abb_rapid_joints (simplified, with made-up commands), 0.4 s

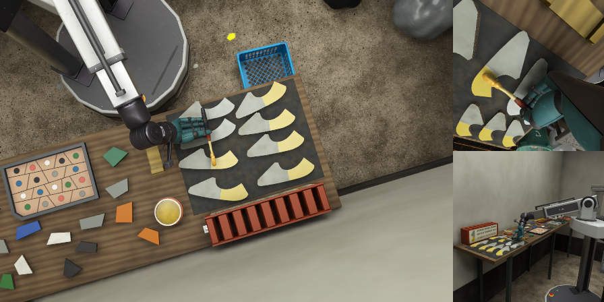R joints 38 71 80 37 -72 98, 589 -232 850, 76 57 -32, -34 -7 -94, 6, tips 15 37 122, 22 58 122, 4 57 123, -12 55 119, -28 55 107. Torso joints 698. Base. Camera 727 -357 2144, -4 8 -100, 90 44 0
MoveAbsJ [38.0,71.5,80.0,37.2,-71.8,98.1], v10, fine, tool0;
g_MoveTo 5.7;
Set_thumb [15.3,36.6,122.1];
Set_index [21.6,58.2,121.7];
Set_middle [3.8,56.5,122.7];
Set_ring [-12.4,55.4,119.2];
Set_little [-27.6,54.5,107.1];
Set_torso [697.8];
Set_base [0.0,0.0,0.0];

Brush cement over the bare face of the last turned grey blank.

MoveAbsJ [37.5,74.4,81.9,36.5,-73.9,100.5], v80, fine, tool0;
g_MoveTo 0.0;
Set_thumb [17.9,52.9,115.8];
Set_index [20.6,51.1,120.0];
Set_middle [4.3,49.9,119.8];
Set_ring [-12.2,53.4,118.5];
Set_little [-27.5,54.9,107.5];
Set_base [-0.1,0.0,0.0];
